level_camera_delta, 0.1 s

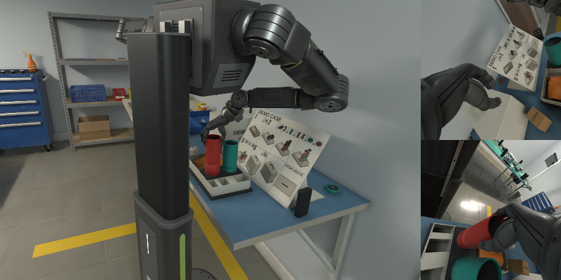R 27 368 930, 2 100 6, -99 2 12, 52, tips 12 12 104, 17 76 107, 3 77 105, -10 73 102, -23 74 92. L 19 235 1256, 19 98 -6, -94 20 27, 27, tips 13 -19 104, 20 -59 106, 5 -59 105, -8 -34 55, -18 -33 50. Base. Camera 1357, 1 36 93, 100 -3 0

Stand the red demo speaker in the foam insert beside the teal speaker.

R500506500500500500485t502540486i498485500m502478496r501495500l500500500 L500500500500500500501t500500500i500500500m500500500r500500500l500500499 B500500500
